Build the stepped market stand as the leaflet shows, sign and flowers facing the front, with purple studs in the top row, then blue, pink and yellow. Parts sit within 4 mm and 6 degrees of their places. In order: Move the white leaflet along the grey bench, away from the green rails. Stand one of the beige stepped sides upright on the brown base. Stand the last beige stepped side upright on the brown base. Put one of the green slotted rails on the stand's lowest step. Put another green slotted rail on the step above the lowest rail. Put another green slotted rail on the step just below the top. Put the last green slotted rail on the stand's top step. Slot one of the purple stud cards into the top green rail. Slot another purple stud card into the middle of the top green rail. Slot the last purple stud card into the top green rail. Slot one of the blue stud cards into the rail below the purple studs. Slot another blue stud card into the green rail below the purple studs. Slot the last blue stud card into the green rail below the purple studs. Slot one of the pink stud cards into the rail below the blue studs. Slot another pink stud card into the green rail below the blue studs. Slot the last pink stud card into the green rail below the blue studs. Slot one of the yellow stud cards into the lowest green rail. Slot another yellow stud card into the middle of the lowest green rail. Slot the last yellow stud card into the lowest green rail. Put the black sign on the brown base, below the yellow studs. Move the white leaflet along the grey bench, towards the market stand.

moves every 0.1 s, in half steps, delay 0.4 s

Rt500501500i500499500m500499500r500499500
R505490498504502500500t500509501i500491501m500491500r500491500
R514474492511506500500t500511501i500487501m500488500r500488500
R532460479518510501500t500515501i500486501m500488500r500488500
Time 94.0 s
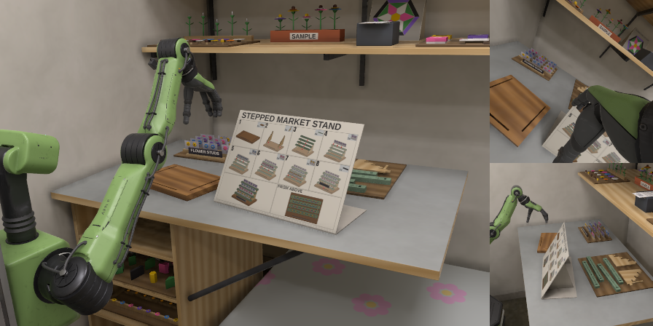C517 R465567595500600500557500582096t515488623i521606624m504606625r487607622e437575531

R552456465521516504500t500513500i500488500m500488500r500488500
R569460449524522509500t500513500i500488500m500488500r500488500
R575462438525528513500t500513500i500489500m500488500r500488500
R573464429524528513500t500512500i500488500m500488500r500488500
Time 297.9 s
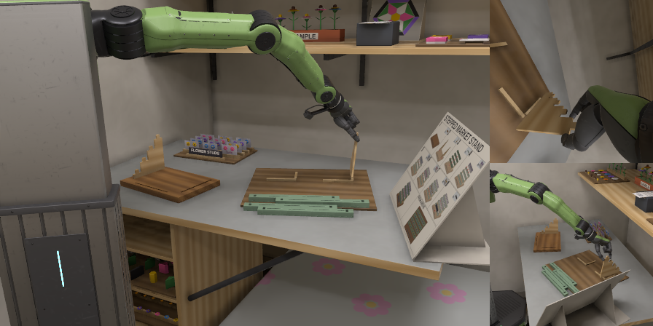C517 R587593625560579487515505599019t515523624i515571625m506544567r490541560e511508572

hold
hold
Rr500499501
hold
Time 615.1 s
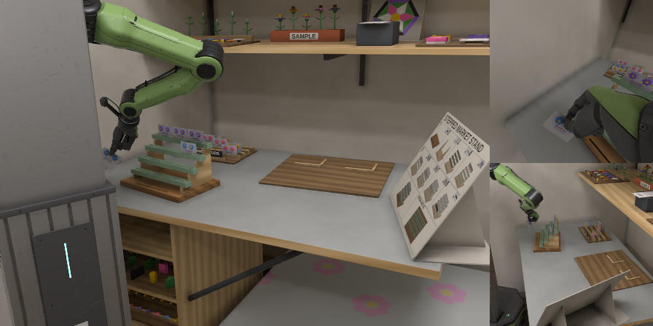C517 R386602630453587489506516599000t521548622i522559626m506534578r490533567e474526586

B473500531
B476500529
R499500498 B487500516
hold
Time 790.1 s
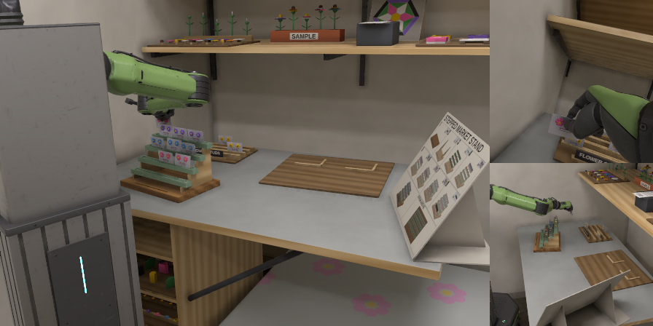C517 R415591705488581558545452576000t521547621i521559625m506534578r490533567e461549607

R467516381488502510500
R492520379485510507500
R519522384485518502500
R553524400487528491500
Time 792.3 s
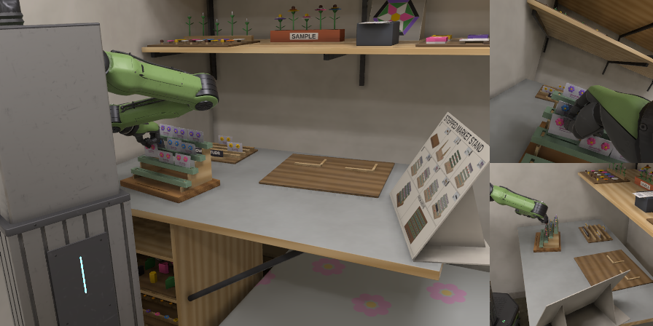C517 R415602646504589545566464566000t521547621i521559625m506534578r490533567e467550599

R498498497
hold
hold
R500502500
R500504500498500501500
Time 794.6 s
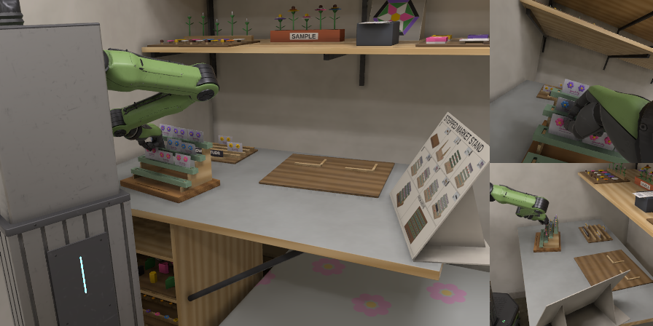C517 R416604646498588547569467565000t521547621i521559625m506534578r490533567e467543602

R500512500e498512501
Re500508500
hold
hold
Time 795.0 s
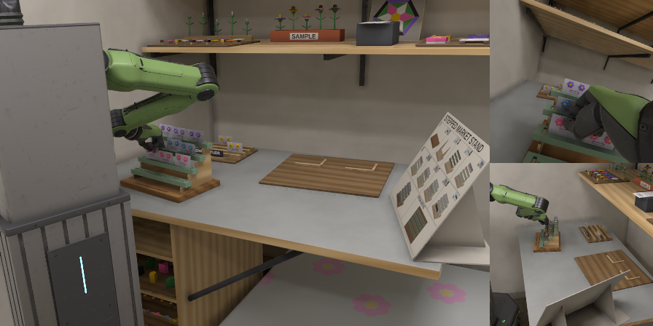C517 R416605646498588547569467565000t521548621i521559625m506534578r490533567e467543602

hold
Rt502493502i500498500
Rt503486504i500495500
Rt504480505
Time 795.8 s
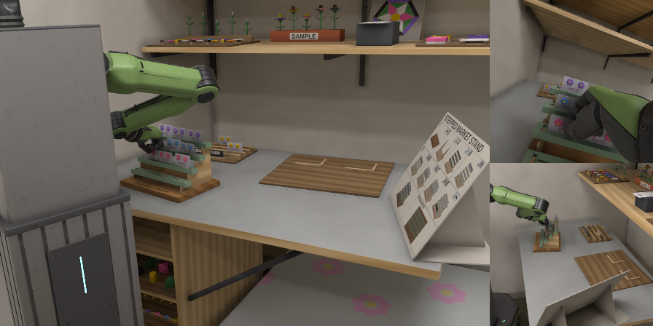C517 R416606646498588547569467565000t523540624i521556625m506534578r490533567e467545602

Rt496510498i499502500
Ri500501500
hold
hold
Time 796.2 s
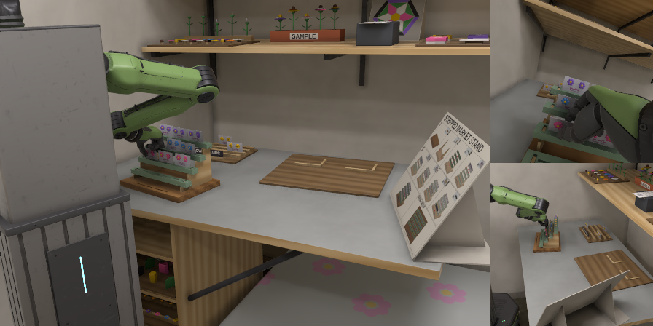C517 R416606646498588547569467565000t523530626i521555625m506534578r490533567e467545602

hold
R501492497502500499500
R502484499505502497500
R504484502505502497500
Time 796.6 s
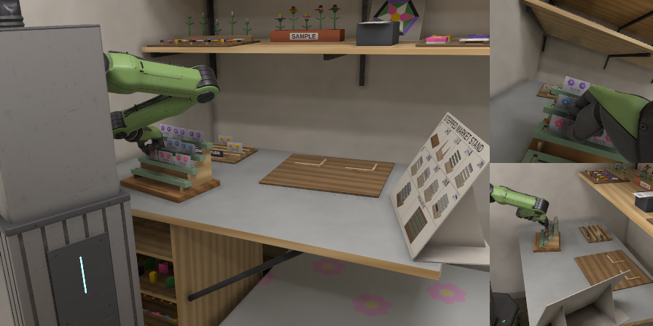C517 R416606646498588547569467565000t520537625i521557625m506534578r490533567e467545602

R506490506504502495500
R507494507502502496500
R505498508503502498500
R503500505
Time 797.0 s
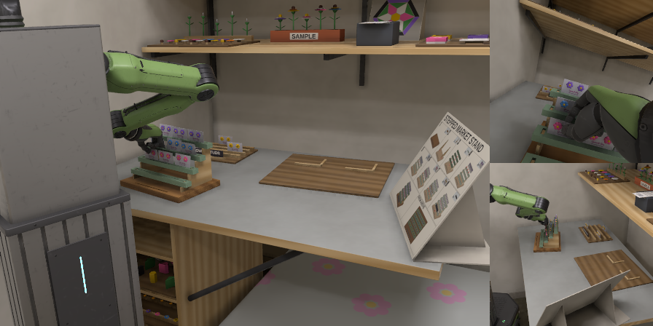C517 R417604646499587549569465564000t520537624i521556625m506534578r490533567e467543603

hold
R496500498498500501500
R493502493
R495502492498498501500
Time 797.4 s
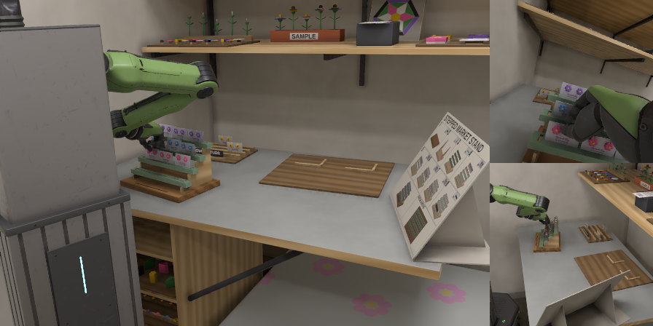C517 R418603648502586551569462562000t520537624i521556625m506534578r490533567e466542604

R496502493498498501500
R497500495
R498500497498500501500
hold
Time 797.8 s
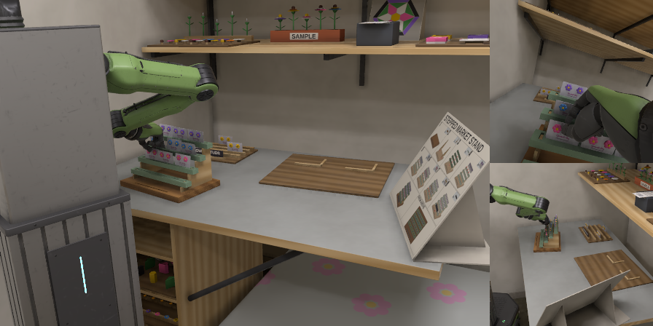C517 R417604647501586550569463562000t520537624i521556625m506534578r490533567e467543604

R499498498
R499492498
R497486499502500499500
R495480496503502498500
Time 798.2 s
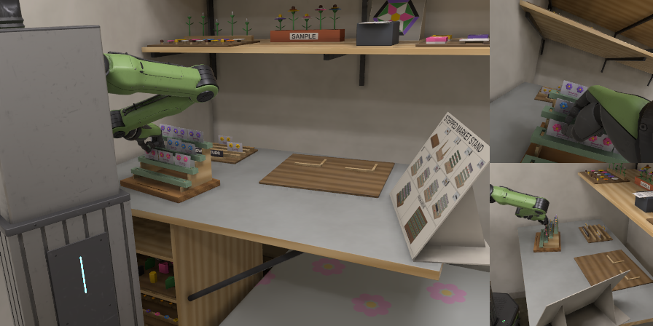C517 R417604646501587549568464563000t520537624i521556625m506534578r490533567e467544603

R491476494
R477476505503494501500
R461478520500484504500
R440480533499474506500
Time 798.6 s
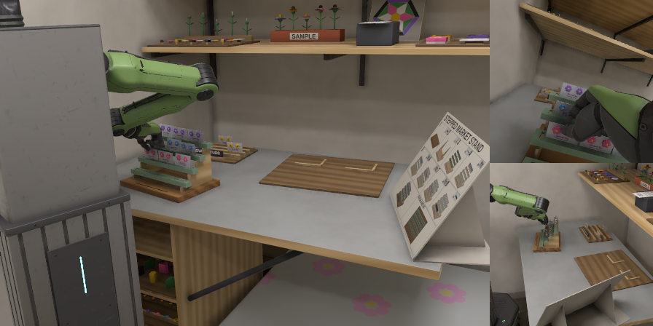C517 R416602646501587550568463563000t520537624i521556625m506534578r490533567e467543603

R422480545498466508500
R413476560500458507500
R409474574505452504500
R423474591511452498500
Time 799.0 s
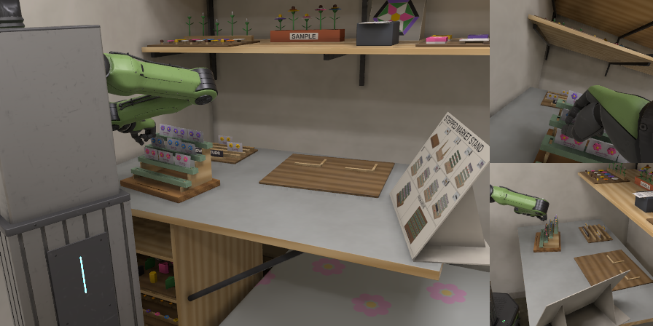C517 R409597648496586551564463567000t520537624i521556625m506534578r490533567e466546603

R444480606515454490500
R481492616515462486500
R516502620514472484500
R550510613510480482500
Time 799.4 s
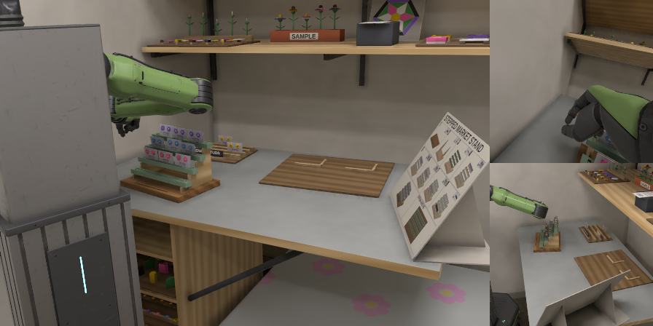C517 R390592662478585547541464584000t520537624i521556625m506534578r490533567e464553603

R571516602505488482500e503444519
R588518591504494483500e502446518
R598518580499500484500e498452515
R606512570498502485500e494452516
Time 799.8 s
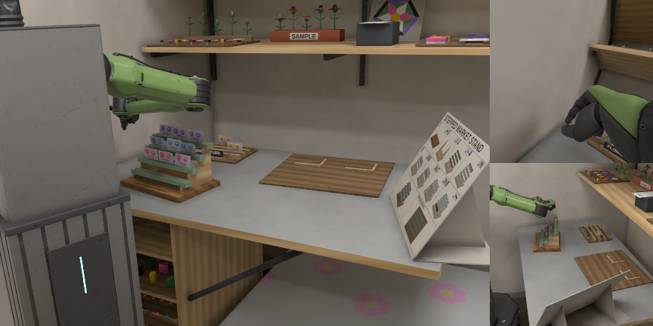C517 R389592686475584549515453587000t520537624i521556625m506534578r490533567e462552605

R609506564497504488500e492454514
R612498557496508490500
R614494553496510490500
R614484549495512492500
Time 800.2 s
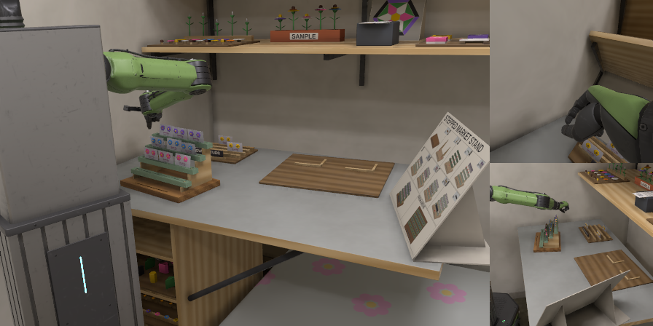C517 R409596705484586549505451587000t520537624i521556625m506534578r490533567e462540609

R616476545492514495500
R616470541493516500500
R617470535493522504500
R622476520491528513500
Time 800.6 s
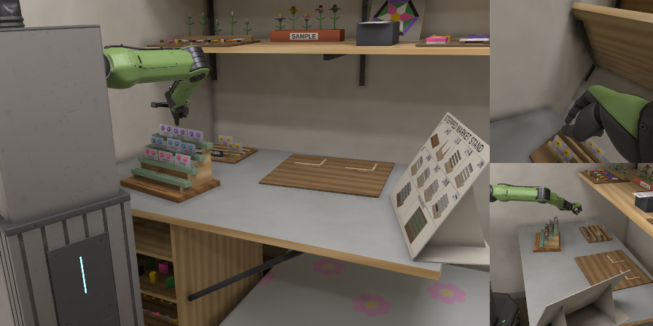C517 R434595718493588547506453588000t520537624i521556625m506534578r490533567e460531613

R621484504490532521500
R609498485492534524500
R592510473493532523500
R569514471496524517500
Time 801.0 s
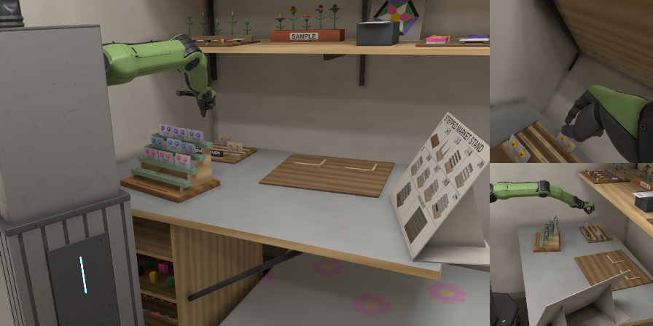C517 R460589726497590542520459589000t520537624i521556625m506534578r490533567e454523618

R546512476498516511500
R522508486
hold
hold
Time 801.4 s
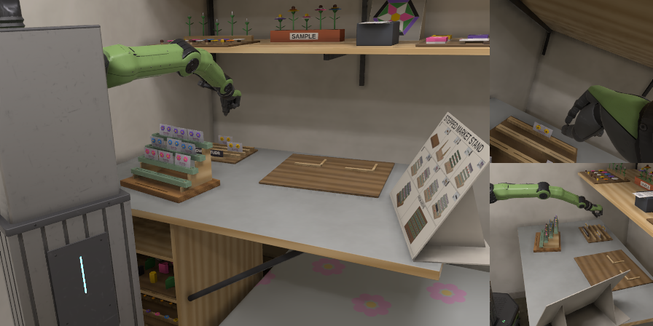C517 R482589722490592538546470584000t520537624i521556625m506534578r490533567e452526619

hold
R499502498
R499514498e498512501
R500530500e498530501
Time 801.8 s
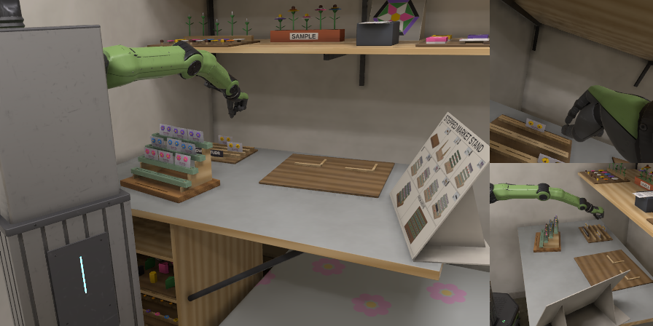C517 R486591719489592538551473582000t520537624i521556625m506534578r490533567e454528618

R501544502e498542501
R501552502e498546501
R500554500e498544501
R500550500e498544501
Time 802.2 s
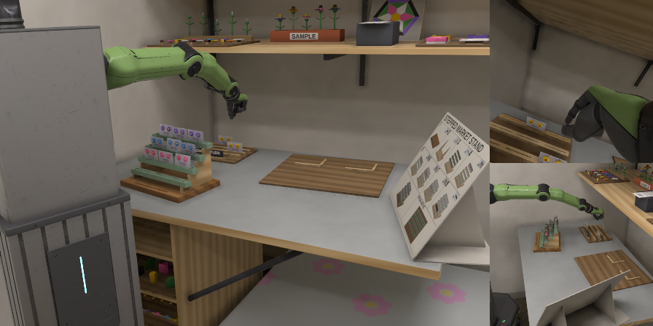C517 R486593719489592538551472582000t520537624i521556625m506534578r490533567e454529618

R501544502e498544501
R502546503e498544501
R502544503e498544501
R501540502e498542501
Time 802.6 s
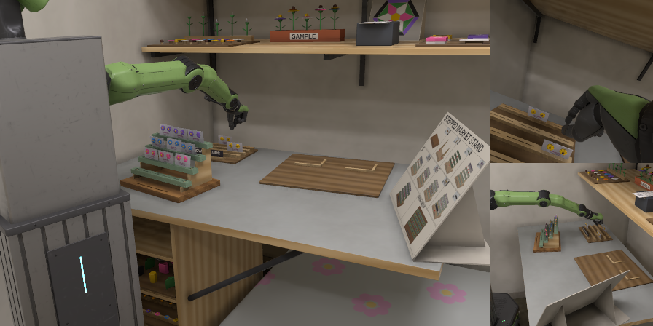C517 R486605719489592538551472581000t520537624i521556625m506534578r490533567e454539618

R501528502e498538501
hold
hold
hold
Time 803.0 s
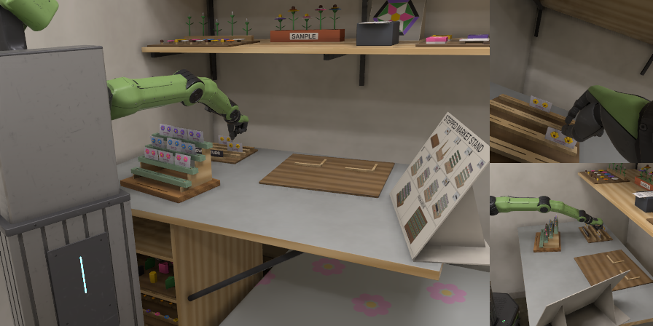C517 R486614719489592538551472581000t520537624i521556625m506534578r490533567e454549618

hold
hold
R498512501500502493500
R497520502500504486500
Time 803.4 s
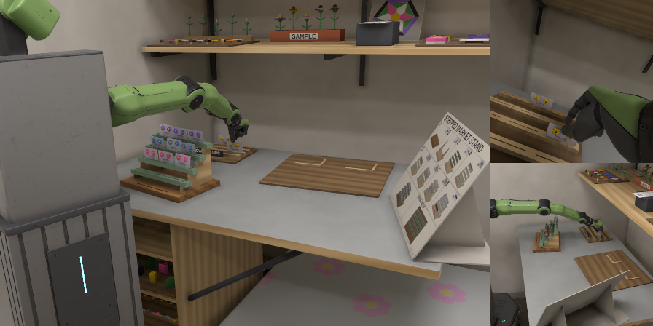C517 R486617719489592538551472582000t520537624i521556625m506534578r490533567e454554618

R497520502503504486500
R497516499502502489500
R498512497
R498506497499498498500
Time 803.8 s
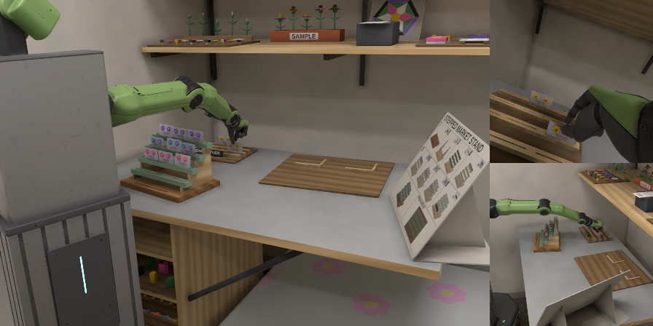C517 R486619719493592538551471581000t520537624i521556625m506534578r490533567e453554618

hold
hold
R500500500500500500500
hold
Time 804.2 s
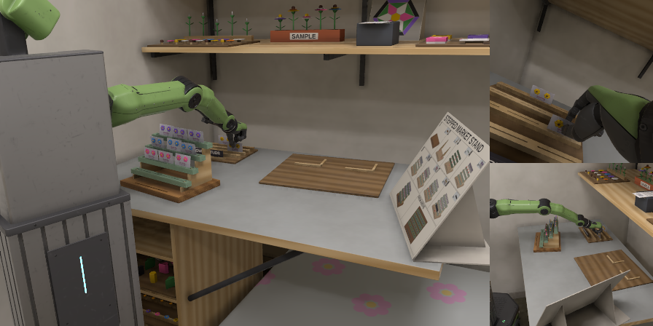C517 R486622719499592539549466580000t520537624i521556625m506534578r490533567e452554619

Rt501509497
hold
Rt501508498
Rt501507498
Rt500509498
Rt500510497i499498500
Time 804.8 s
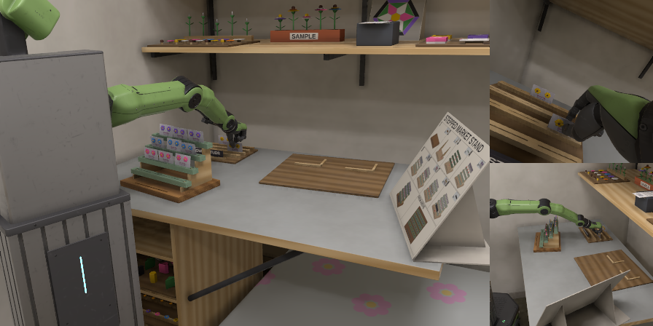C517 R486622719499592539549467580000t521541623i521557625m506534578r490533567e452554619

Rt500509497i499496500
Rt500508496i499493499
Rt501506496i500491497
hold
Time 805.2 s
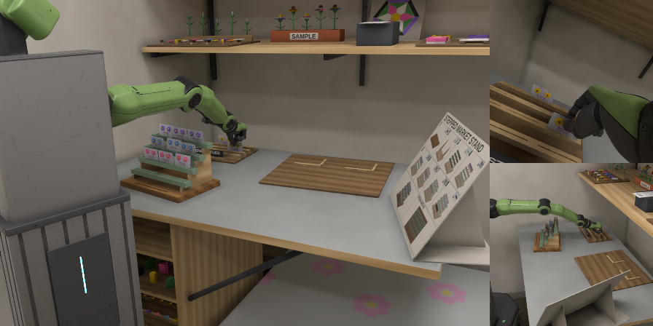C517 R486622719499592539549467580000t521546622i521559626m506534578r490533567e452554619

hold
Rt500499501
Rt500498501
Rt500498501
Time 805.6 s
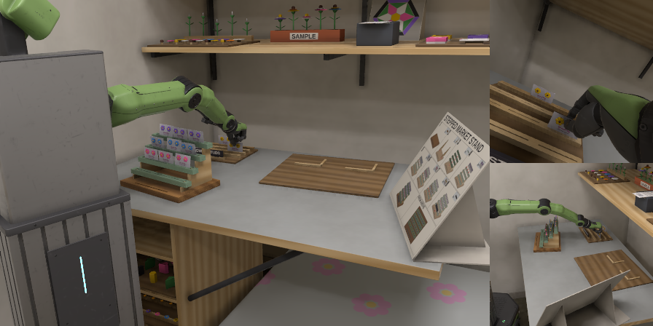C517 R486622719499592539549467580000t521547622i521558626m506534578r490533567e452554619

R500490500t500501500e500490500
R500476500t500504499e500476500
R499468498t501507498e500468500
R499472498e500472500
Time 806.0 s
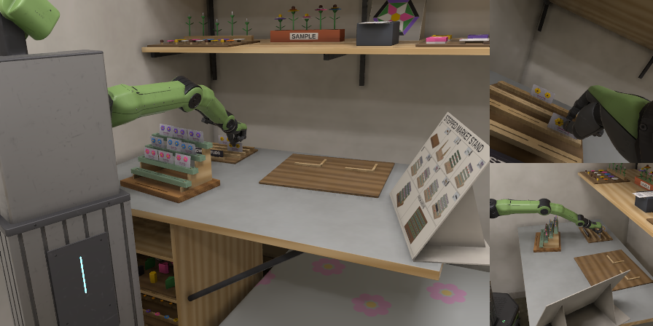C517 R486622719499592539549467580000t521544623i521556626m506534578r490533567e452554619

R499486498e500486500
hold
hold
hold
